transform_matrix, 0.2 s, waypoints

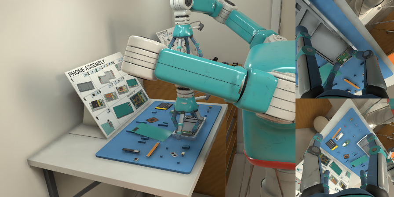R 404 -191 265, 0 0 -100, 1 100 0, 126, tips 0 -73 123, 72 0 123, 0 72 123, -72 0 123. L 333 54 45, 1 0 -100, -100 2 -1, 37, tips 0 25 123, 96 0 109, 0 -25 123, -94 0 111. Base. Camera 83 892 480, 40 -85 -33, -91 -39 -9
right matrix: -1.000 0.008 -0.002 0.404 0.008 1.000 0.001 -0.191 0.002 0.001 -1.000 0.265; gripper: 0.126; thumb: 0.000 -0.073 0.123; index: 0.072 0.000 0.123; middle: 0.000 0.072 0.123; ring: -0.072 0.000 0.123
left matrix: -0.021 -1.000 0.006 0.333 -1.000 0.021 0.002 0.054 -0.002 -0.006 -1.000 0.045; gripper: 0.037; thumb: 0.000 0.025 0.123; index: 0.096 0.000 0.109; middle: 0.000 -0.025 0.123; ring: -0.094 0.000 0.111
base: 0.000 0.000 0.000

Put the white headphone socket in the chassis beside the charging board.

left matrix: -0.021 -1.000 0.005 0.332 -1.000 0.021 0.002 0.054 -0.002 -0.005 -1.000 0.051; ring: -0.097 0.000 0.107
